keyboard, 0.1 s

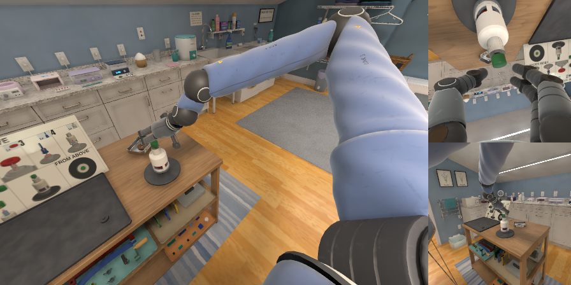R -255 430 543, -63 66 40, -69 -25 -68, 48, tips 0 -36 176, 15 35 178, -15 34 178. Camera 1431, 0 65 76, 100 0 0

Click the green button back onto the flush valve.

> d4 r15 s2 z22
